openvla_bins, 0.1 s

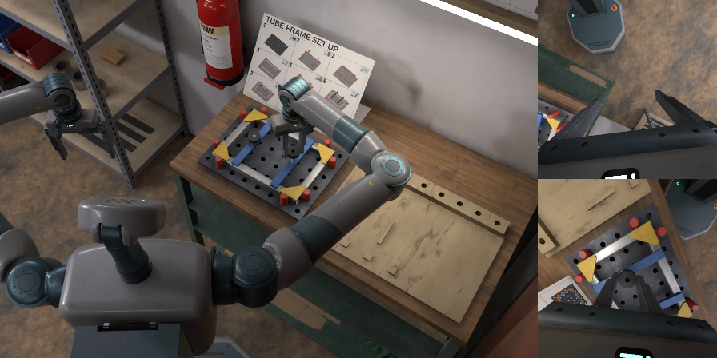R 75 -86 1735, 2 56 83, -96 25 -15, 41. L -514 -72 1605, 2 57 82, -100 3 1, 128. Base. Camera 1510, -2 -56 -82

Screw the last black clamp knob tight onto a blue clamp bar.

128 128 129 128 128 128 62 128 128 128 128 128 128 255 128 128 128
